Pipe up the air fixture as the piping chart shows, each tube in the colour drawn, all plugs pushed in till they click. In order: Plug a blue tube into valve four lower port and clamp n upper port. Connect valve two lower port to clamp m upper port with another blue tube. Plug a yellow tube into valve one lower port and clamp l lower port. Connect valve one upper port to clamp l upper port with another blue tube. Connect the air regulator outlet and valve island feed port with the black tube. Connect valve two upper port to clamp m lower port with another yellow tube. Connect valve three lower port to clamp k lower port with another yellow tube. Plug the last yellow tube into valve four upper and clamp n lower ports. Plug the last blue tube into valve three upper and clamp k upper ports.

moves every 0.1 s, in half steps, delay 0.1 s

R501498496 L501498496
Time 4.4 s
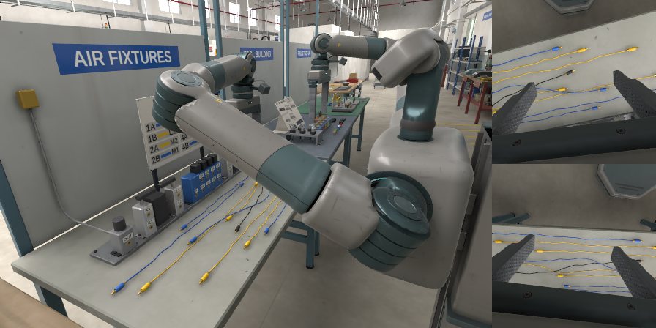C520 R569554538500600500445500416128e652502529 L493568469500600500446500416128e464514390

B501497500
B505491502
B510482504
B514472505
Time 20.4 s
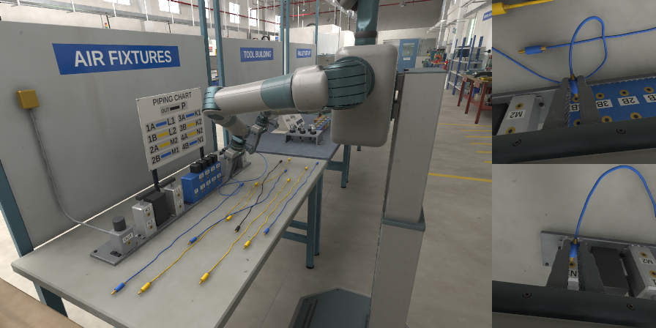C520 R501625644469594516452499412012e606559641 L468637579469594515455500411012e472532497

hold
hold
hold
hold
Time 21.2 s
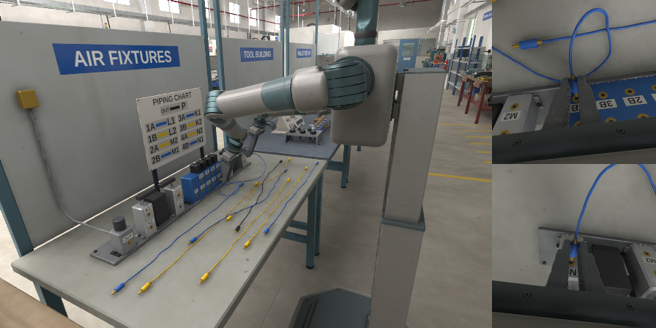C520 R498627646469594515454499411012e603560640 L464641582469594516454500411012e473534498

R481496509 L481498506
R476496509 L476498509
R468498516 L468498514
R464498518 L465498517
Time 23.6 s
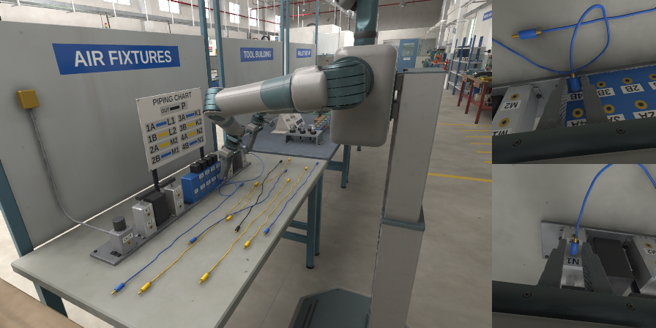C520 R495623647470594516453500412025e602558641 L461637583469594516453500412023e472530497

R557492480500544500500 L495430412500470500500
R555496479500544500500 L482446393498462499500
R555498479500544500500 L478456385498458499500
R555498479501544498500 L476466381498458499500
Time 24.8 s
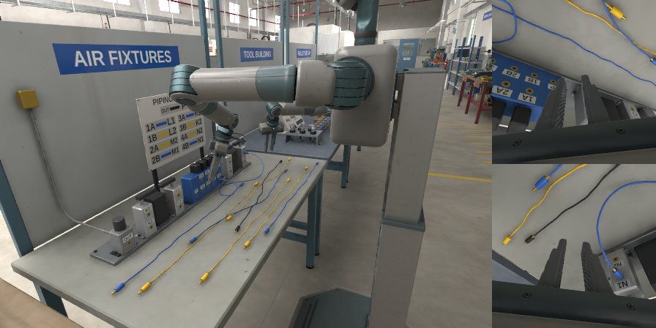C520 R524621637490594533404500471025e613563639 L453616531466594495514500401026e455512460

R551510481500544500500e502498501 L476502378498458499500
R549520481500544497500e496494505 L477510379498458499500
R543524482500544497500e493494502 L478516385498458499500
R539532484498544499500e494504498 L477530389498458499500
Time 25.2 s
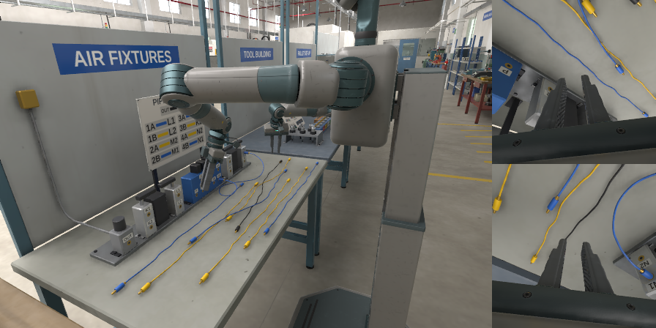C520 R534623634499594534400500498025e614563639 L448617509468594487539500408026e452511445

R538540486500546500500e494508495 L478544395498458499500
R535544486500546500500e492508497 L482558400499458502500
R534546488500544500500 L483568405499458502500
R531544488500542500500 L482572413500462500500
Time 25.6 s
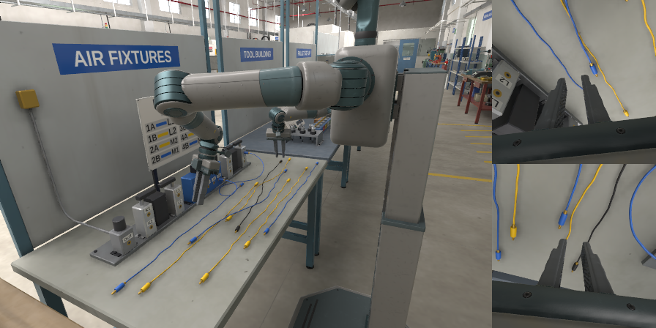C520 R541630631510594533404500530025e614563639 L444624488474594478564499423026e452515432

R528542489500538500500 L485568422500464500500
R523532489500532500500 L489554437500472500500
R516522492500524500500 L493538455500480500500
R511512495 L496520475500490500500
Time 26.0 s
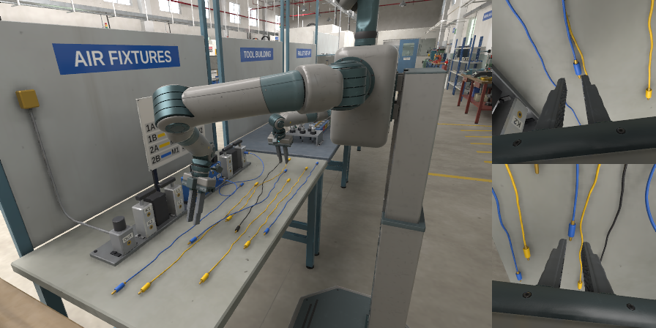C520 R546638629518594529414500551025e614567637 L441637474480594472580499440026e453524424

hold
hold
R501498498500500500500
hold
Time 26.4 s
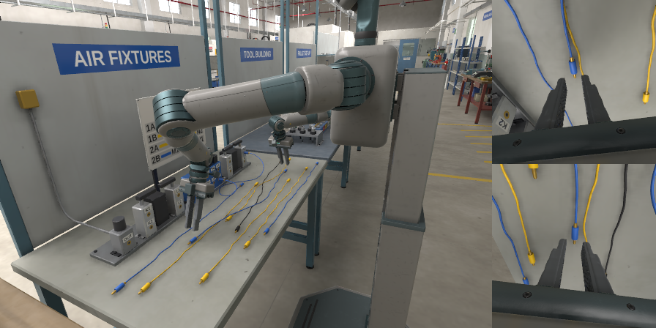C520 R547640629520594528417500556025e615568637 L440639471481594471582499443026e453525422

R501500498 L501502498
R501514498500496500500 L503516500
R501528498500492500500 L503530500502498501500
R503542500500490500500 L504542501
R501546498502488501500 L504548501
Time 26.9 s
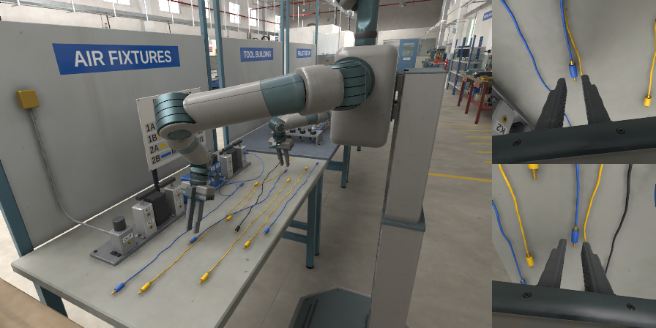C520 R547642629519594528416501555025e615569636 L440642471481594471582499443026e454527423

R501544498502490501500 L506546499
R502538497500490500500 L504538501500500503500
R501522498 L503524500
hold
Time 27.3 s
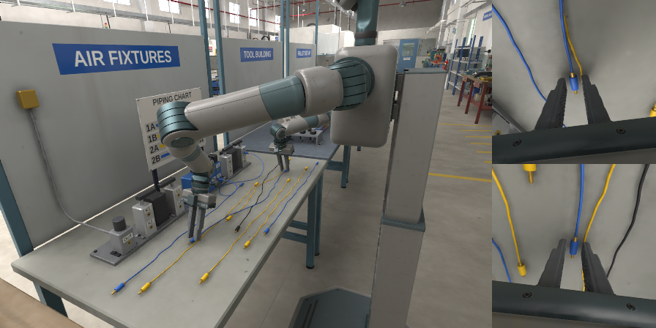C520 R547651629517594530413501549025e615571635 L441651472481594471583500444026e454533425

hold
R501502498500500500475 L501502498500500500474
hold
R503500500500500500500
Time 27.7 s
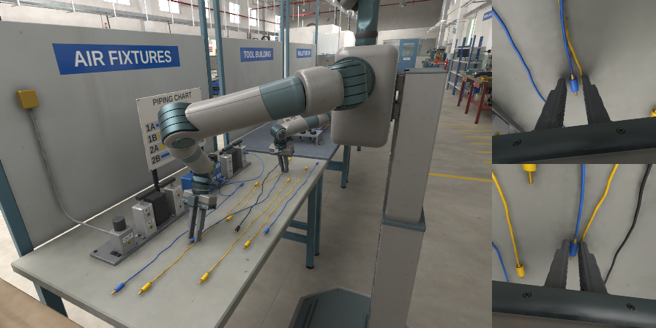C520 R547651629517594530412500548013e615571635 L441651472480594471583500444014e454534425

hold
hold
hold
R499480494500498500500 L503482502e498486503
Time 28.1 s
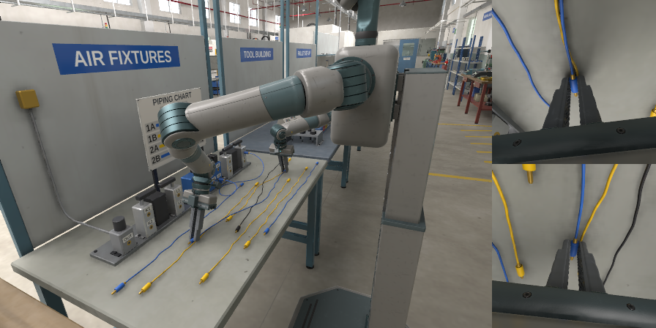C520 R547651629517594530412500548012e615571635 L441651472481594471583500444012e454534425

R494458488500496500500 L506460509502504501500e496474502
R483436485500484500500 L508436526502514501500e493456510
R475430484500472500500 L513422539500526500500
R467430484500462500500 L515416551500534500500
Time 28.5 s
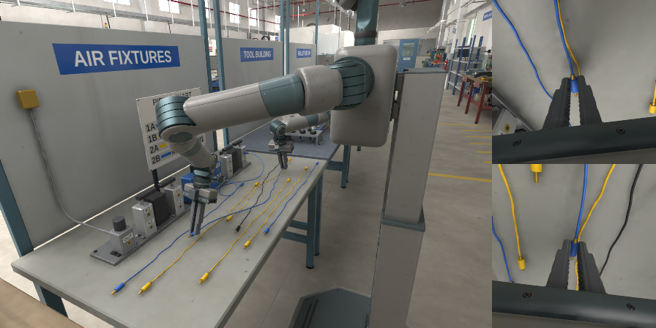C520 R545644627515594531410500543012e615569636 L442644475478594473580501440012e453529425

R463432486500458500500 L515418558498540499500
R461432486500456500500 L514422562498542499500
R459434485501456498500 L515428568498542499500
R457440484502456501500 L515438571500542500500
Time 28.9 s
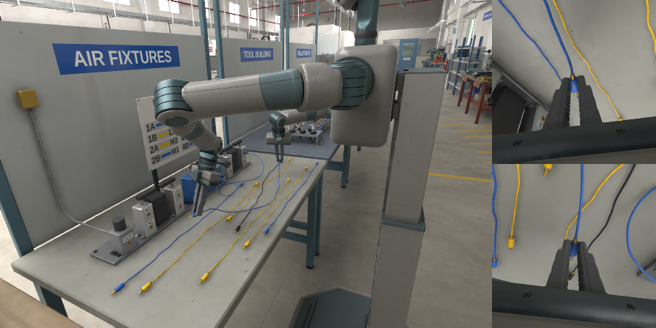C520 R539632625506594534402500518012e612565638 L444630485473594478563500422012e452520429

R453448483502456501500 L516450576500542500500
R448460479500456500500 L518464583500542500500
R442468477500456500500 L519476589500542500500e500480564
R435478474500456500500e456498495 L520486594503542500500e502488571
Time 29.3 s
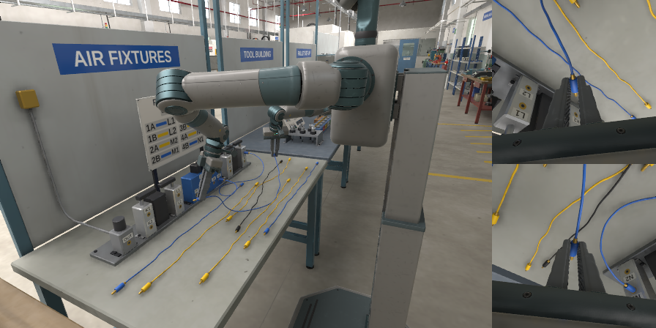C520 R531624622498594535400500494012e607561640 L446622497469594485544500410012e452514437

R431486476502456501500 L521494597503542500500
R430494473502456501500 L522498598503542500500
R427492474500456503500 L522498598500542500500
R429492472499456502500 L521498600500542500500
